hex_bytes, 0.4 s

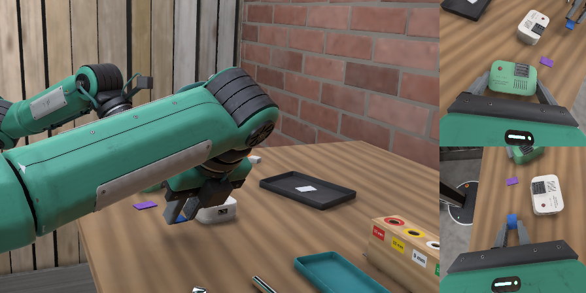R -44 275 649, -33 81 48, 83 0 56, 21. L -117 299 889, 54 74 -41, -60 1 -80, 96. Camera 1171, 1 26 96, 100 -4 0

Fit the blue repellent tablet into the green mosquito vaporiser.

9BE89676685C7E378CFFF800800800800800800389
